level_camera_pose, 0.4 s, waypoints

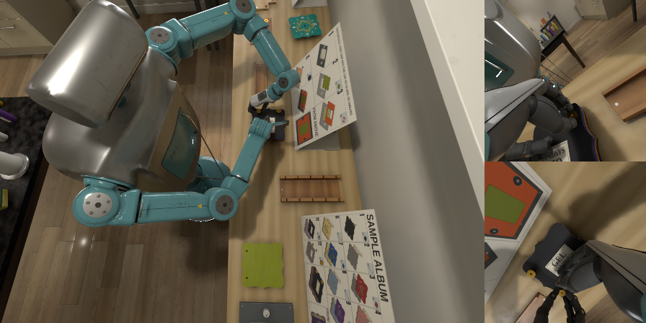R 54 837 469, 14 39 91, -6 92 -39, 4, tips 15 37 125, 21 57 125, 4 57 125. L 19 852 526, 1 100 1, 99 -1 14, 15, tips 15 -31 125, 24 -61 125, 7 -60 125. Base. Camera 1718, -6 95 32, 100 6 0
R514709367514539591494592461004t500500500i500500500m500500500 L505713381501600501599499514015t500500500i500500500m500500500 B500500500

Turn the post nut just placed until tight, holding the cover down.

R514713367514538592495593463012t499499500m499515503 L505714382500600500599499513003t501491498i500504499m500502499
